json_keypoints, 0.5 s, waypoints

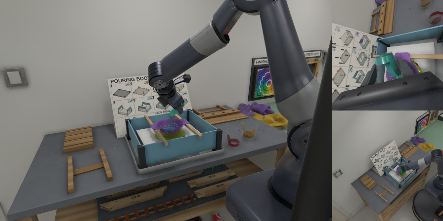R 504 193 176, 55 -44 -71, -83 -37 -41, 58. Base. Camera -238 467 443, 90 -28 -34, -31 -95 -4
{"arm": {"points": [438.2, 245.7, 261.0, 536.4, 207.2, 191.8, 471.4, 178.0, 159.8]}, "base": [0.0, 0.0, 0.000]}

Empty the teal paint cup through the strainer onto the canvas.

{"arm": {"points": [426.9, 280.2, 243.6, 528.9, 224.9, 195.1, 468.7, 188.9, 167.8]}, "base": [0.0, -0.2, 0.000]}
